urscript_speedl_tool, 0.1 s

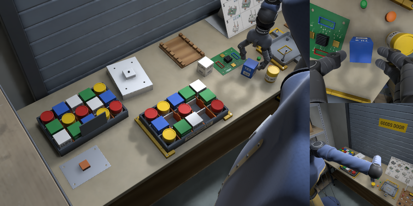R 456 1177 1156, -1 100 0, 81 1 -59, 66, tips 0 -45 176, 15 44 178, -15 44 178. Base. Camera 1268, 0 79 61, 100 0 0

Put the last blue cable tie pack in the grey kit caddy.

speedl(in_tool([0.002, -0.003, 0.021, 0.00, 0.00, 0.00]), a=5)
rq_move(154)
set_thumb([0.000, 0.000, 0.000])
set_index([0.000, 0.000, 0.000])
set_middle([0.000, 0.000, 0.000])
set_base([0.000, 0.000, 0.00])
